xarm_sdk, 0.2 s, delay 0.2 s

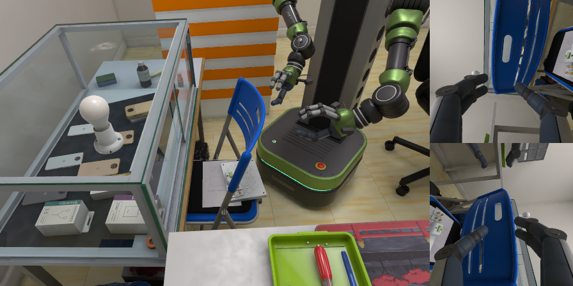R 429 11 763, 98 18 0, 0 0 100, 45, tips 0 -32 145, 12 30 146, -12 30 146. L 509 161 763, 69 -72 0, 0 0 -100, 45, tips 0 32 146, 12 -31 147, -12 -31 147. Camera 1120 434 1303, -50 -53 -69, -69 72 -6
right.set_servo_cartesian([429.0, 11.2, 762.9, 90.1, -0.1, 100.4])
right.set_gripper_position(300)
right.move_thumb(0.0, -31.7, 145.4)
right.move_index(11.5, 29.9, 146.4)
right.move_middle(-11.5, 29.9, 146.4)
left.set_servo_cartesian([508.6, 161.5, 763.4, -89.8, -0.1, -136.5])
left.set_gripper_position(303)
left.move_thumb(0.0, 31.6, 145.7)
left.move_index(11.5, -30.5, 146.6)
left.move_middle(-11.5, -30.5, 146.6)

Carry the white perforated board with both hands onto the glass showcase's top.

right.set_servo_cartesian([429.4, 11.4, 719.9, 90.1, -0.1, 100.4])
right.set_gripper_position(303)
right.move_thumb(0.0, -32.0, 145.4)
right.move_index(11.5, 30.0, 146.3)
right.move_middle(-11.5, 30.0, 146.3)
left.set_servo_cartesian([508.1, 161.3, 720.4, -89.9, -0.1, -136.4])
left.set_gripper_position(305)
left.move_thumb(0.0, 32.1, 145.6)
left.move_index(11.5, -30.2, 147.0)
left.move_middle(-11.5, -30.2, 147.0)
